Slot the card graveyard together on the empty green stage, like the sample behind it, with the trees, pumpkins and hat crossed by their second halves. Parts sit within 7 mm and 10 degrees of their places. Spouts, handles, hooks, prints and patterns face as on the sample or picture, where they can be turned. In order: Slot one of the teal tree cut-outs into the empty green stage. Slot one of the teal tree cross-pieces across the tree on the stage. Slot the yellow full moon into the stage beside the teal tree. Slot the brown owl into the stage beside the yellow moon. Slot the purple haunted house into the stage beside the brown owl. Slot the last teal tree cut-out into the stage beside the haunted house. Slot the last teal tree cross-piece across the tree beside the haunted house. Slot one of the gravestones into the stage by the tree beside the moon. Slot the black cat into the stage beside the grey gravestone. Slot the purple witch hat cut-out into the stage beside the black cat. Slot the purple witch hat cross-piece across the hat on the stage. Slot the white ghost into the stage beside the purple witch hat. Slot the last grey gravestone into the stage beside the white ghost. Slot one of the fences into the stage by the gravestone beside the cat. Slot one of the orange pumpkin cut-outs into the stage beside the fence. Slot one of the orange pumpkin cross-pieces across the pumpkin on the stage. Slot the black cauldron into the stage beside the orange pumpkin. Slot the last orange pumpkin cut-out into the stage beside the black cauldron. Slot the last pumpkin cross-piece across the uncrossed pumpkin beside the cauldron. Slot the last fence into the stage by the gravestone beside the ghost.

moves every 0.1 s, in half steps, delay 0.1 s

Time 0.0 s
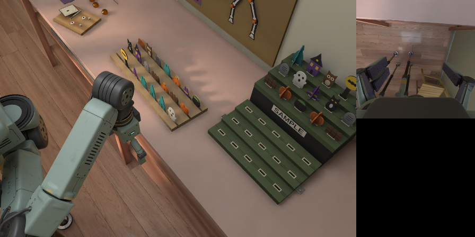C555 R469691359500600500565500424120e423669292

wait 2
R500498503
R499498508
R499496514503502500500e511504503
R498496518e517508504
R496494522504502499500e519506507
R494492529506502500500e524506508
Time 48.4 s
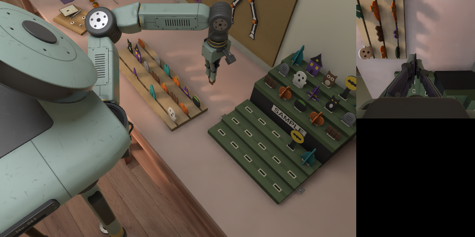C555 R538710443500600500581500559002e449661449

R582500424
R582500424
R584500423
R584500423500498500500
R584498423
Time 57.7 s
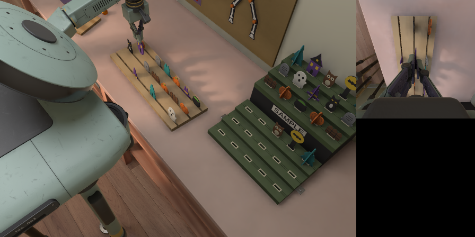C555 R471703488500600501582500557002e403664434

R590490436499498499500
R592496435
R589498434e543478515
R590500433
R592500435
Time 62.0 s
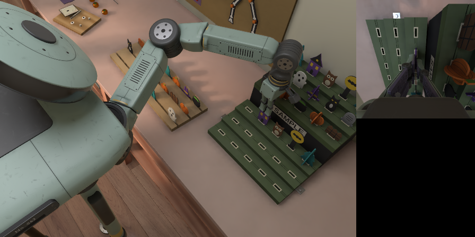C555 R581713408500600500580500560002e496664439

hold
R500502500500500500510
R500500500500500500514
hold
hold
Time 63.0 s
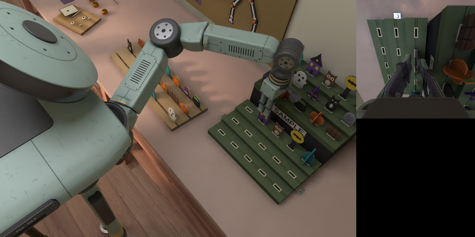C555 R581711408500600500580500561020e496663438

R454446536
R433468551500502500500
R421494559
R420510563
R420514563
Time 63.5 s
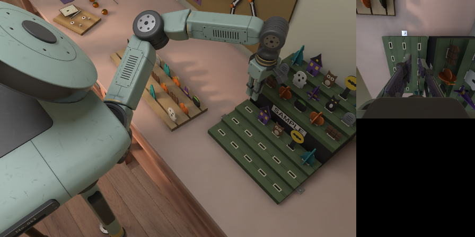C555 R567701418501600500580499560020e482659443

R415516564
R415516564500502503500
R417516563
R418516562
R418516562
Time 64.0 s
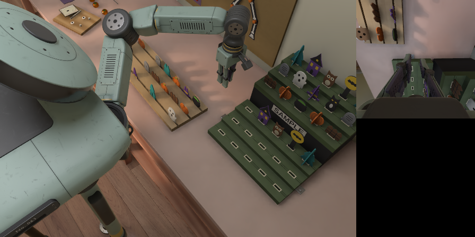C555 R545705436500600500581500559020e458663450

R420516563500502500500
R418518565
R417516563
R418516562e422502481
R418516562e424490474
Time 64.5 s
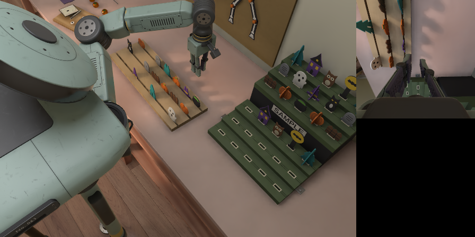C555 R520710455501600500581500558020e430670449

R418518562e431500476
R418522562501502501500e436516479
R423530561e444526483
R430536554e451528484
R452538537
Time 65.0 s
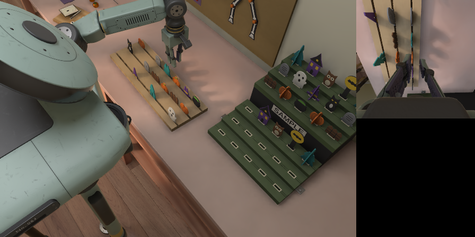C555 R499717471500600500582500558020e413674443

R476536518500502500500
R494522505
hold
hold
hold
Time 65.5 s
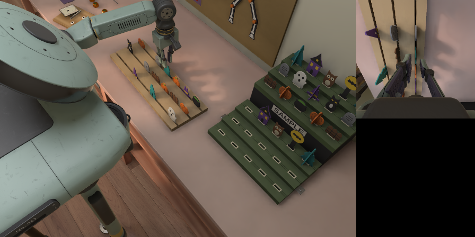C555 R494723475500600500582500557020e410677443

R500500500
hold
R499500499
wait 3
R503524500
R503546500500500500494
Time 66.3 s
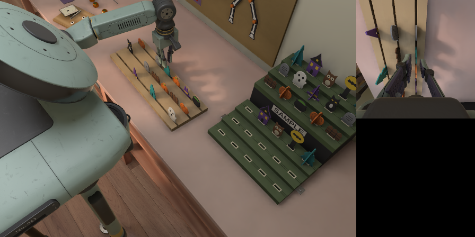C555 R494723475500600500582500557020e410677443

R503550500
R500538500500500500481
R499522499
hold
hold
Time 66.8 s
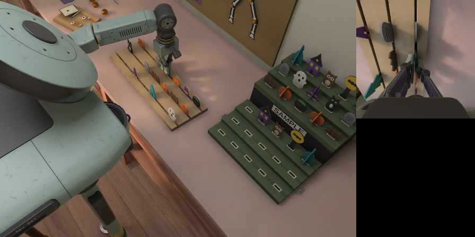C555 R494733475500600500582500557003e410682443

hold
hold
R500498500
R500488500
R500474500
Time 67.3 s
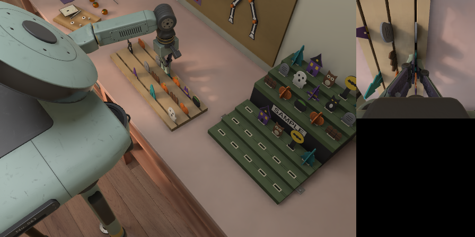C555 R494733475500600500582500557002e410682443

R503454500
R507440496
R531442478
R558454459500498500500
R580468445
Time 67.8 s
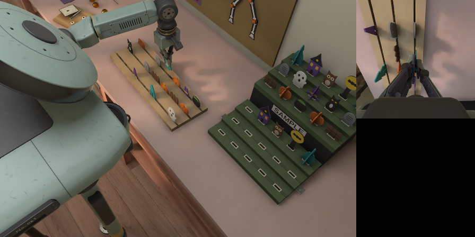C555 R498719472500600500582500557002e415674445

R586480440
R589488437
R586492440500498500500
R587494439
R587494439
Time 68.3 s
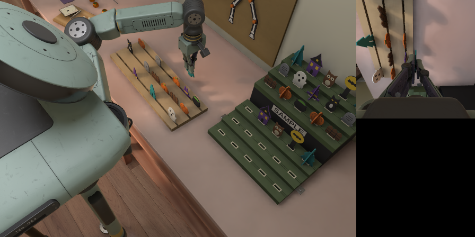C555 R522715455499600500581500558002e435668450

R589494440499498499500
R587494441
R587494439
R587496439
R587496439
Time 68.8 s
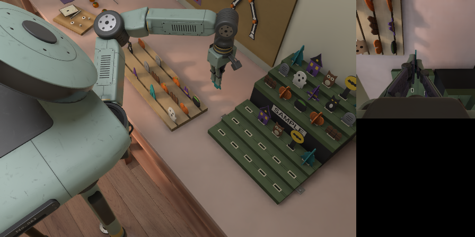C555 R543713440499600500581501559002e455665451

R587498439
R589506440500498497500
R580516445
R555526462
R530532479500498500500
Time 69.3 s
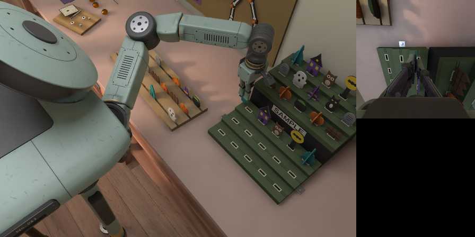C555 R567714424500600500580500560002e480663446

R510522494
hold
hold
hold
R500508503
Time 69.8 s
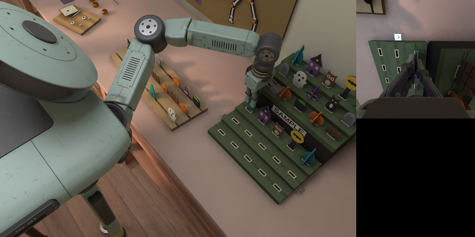C555 R570719421500600500580500561002e484665445

R500516503
R500524503
R501526501
R500526500
R500524500
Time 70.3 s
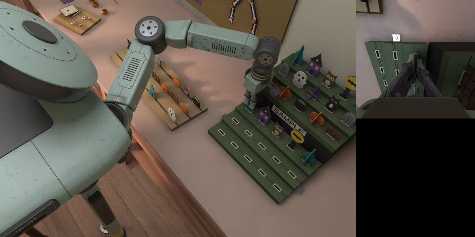C555 R571723422500600500580500561002e484667446

R499510501
R499504501
hold
R499502501
hold
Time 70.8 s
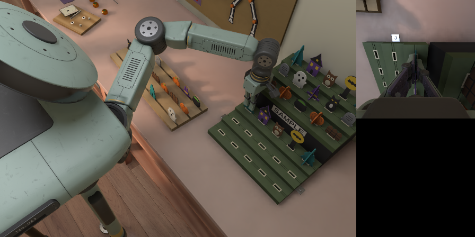C555 R571724422500600500580500561002e484668446

hold
R500500500500500500510
R500500500500500500514
hold
R500498500
hold
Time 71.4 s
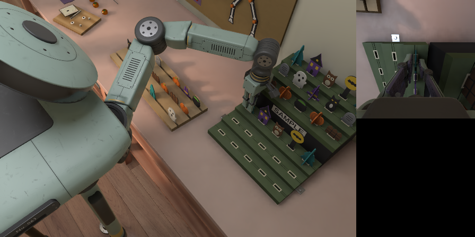C555 R570724422500600500580500561020e484668446

R500494500
R500474500
R494450502
R470438508
R440442516500502500500
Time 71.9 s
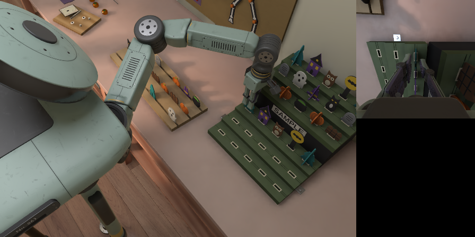C555 R570719422500600500580500560020e483665446

R415462522
R401482527
R397496525
R394500528
R391502528499502501500
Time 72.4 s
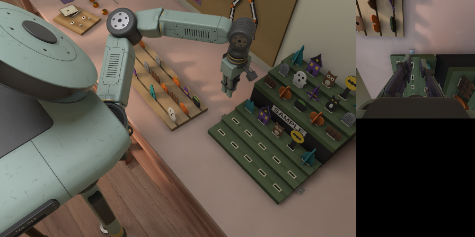C555 R548710428501600500580499560020e460661449

R392502526
R395504526
R394504528500502503500
R394504528
R395504526
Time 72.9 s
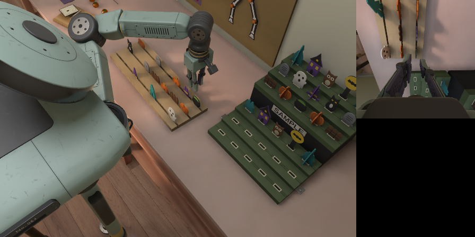C555 R518710435501600500581499559020e430666448

R394504528e391506452
R394508528e392494438
R395514526499502501500e402514440
R402524525e411518440
R435532517501502501500e442500450
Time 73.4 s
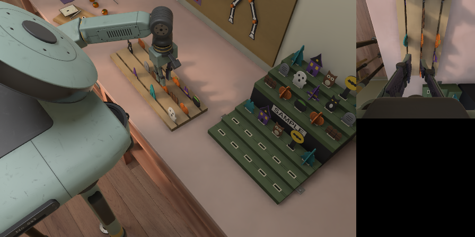C555 R490712442501600500582500558020e401670435

R467532508e469498471
R487522503e488502489
hold
hold
hold
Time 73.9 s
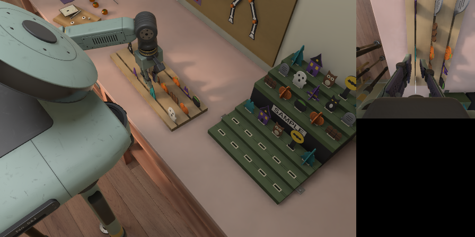C555 R480718445500600500582500557020e392671427

R500520500
R499540499500500500494
R499544499
R501534499500500500480
R500518500
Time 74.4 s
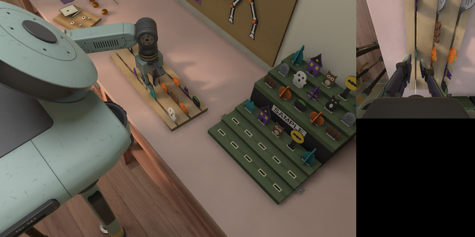C555 R480725445500600500582500557020e392674428

R500504500
hold
hold
hold
R500498500
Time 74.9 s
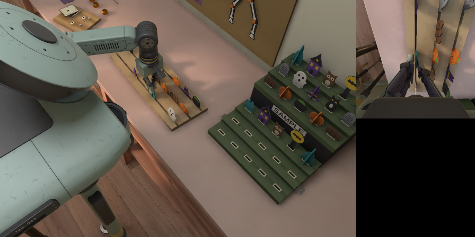C555 R480727445500600500582500557003e392675428

R500488500
R500474500
R500456500
R504444499500504500500
R527442495500518500500
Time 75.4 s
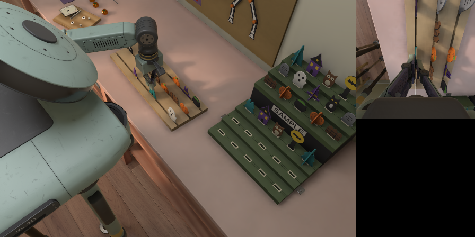C555 R480721445500600501582500557002e392673428

R553446488499530501500
R570460483499534501500
R579470481500536500500
R581478479499538499500
R583480479499538499500
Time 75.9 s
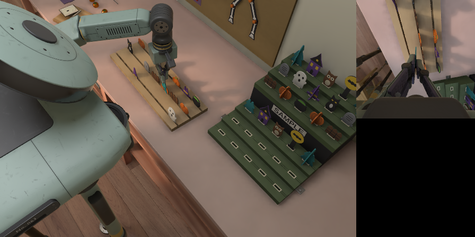C555 R494709441499600500594501535002e406666437

R581484479501536499500e579482532
R581486479501536499500
R583484479501536499500
R583484479499536499500
R585484478499536499500
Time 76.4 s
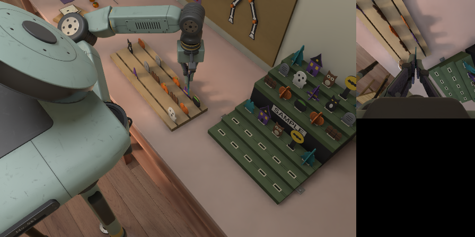C555 R517704436499600500600501500002e429662446

R583484479501536499500
R583484479501538499500
R582484478499538499500
R581486479499536499500
R582486481501534499500
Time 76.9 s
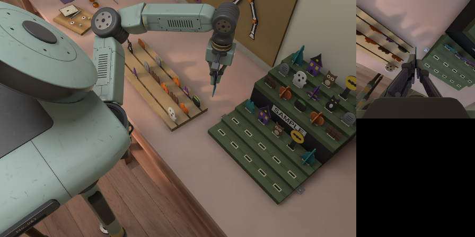C555 R539699430499600499594500465002e454661449

R583486479501536499500
R585490478501536499500
R585498478501538499500
R578506479500536497500
R555518486500536497500
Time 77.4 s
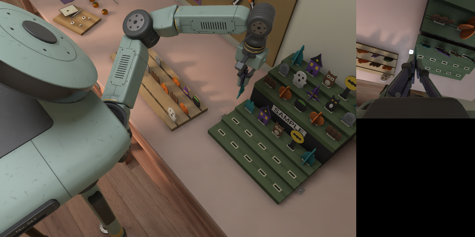C555 R562696424499600500577501436002e479661445

R532526493500534497500
R514520498500522500500
hold
hold
hold
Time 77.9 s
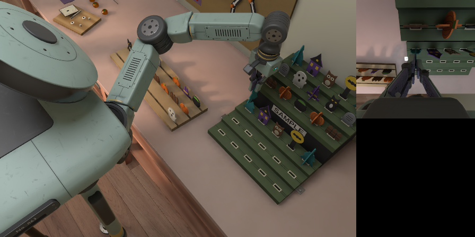C555 R571701422499600500560500420002e487665444

hold
R500514500
R500528500
R500534500
R500532500
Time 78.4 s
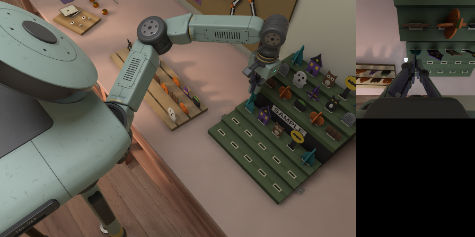C555 R571704422500600500560500420002e487666444

R500532500
R500532500e494508505
R500534500
R500532500
R500530500
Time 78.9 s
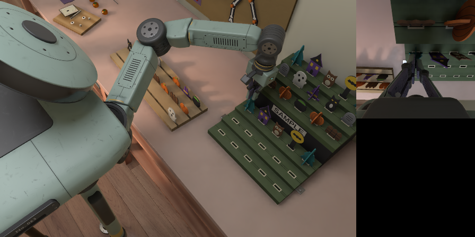C555 R571713422499600500560500420002e486669446

R500526500
R500512500
R501506501
hold
R501504501
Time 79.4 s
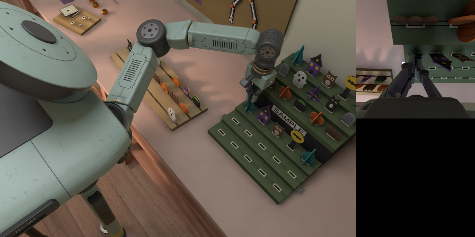C555 R571715422500600500560500420002e486671447

hold
hold
R501502501500500500510
R501500501500500500514
hold
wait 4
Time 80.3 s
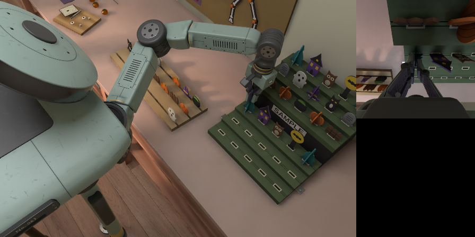C555 R571715422500600500560500420008e486671446

hold
hold
R500496500
R500476500
R494454502500498500500
